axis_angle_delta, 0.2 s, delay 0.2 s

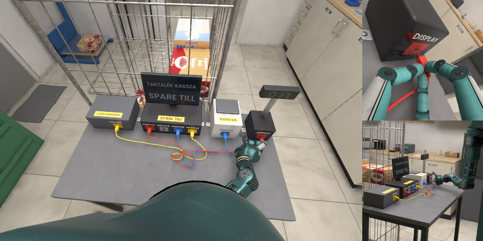R 540 -235 47, 77 -57 -29, -53 -82 21, 6, tips 0 -7 151, 12 7 153, -11 7 152. Base. Head 17 54. Camera 99 21 724, 56 17 -81, 29 -96 0

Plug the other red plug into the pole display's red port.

position: 1.1 0.2 0.0; rotation: -0.92 -0.39 0.01 0.6; gripper: 0.0; thumb: 0.0 0.1 -0.1; index: -0.7 -0.4 -0.4; middle: 0.7 -0.4 -0.4
base: 0.0 0.0 0.0
head: 0.1 0.0
